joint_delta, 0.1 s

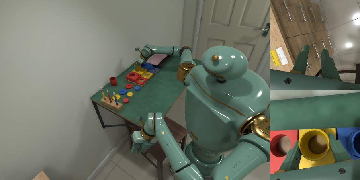R joints 107 131 -93 101 -128 76 0, 192 -749 1033, 36 -41 -84, -76 -65 0, 53. L joints 86 15 -72 104 96 -124 26, 516 6 1068, 50 -6 -86, -86 11 -50, 25. Torso joints 337. Base. Camera 590 390 1782, -22 -73 -65, -92 38 -12

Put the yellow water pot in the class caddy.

R506501483499497486507490 B500500500
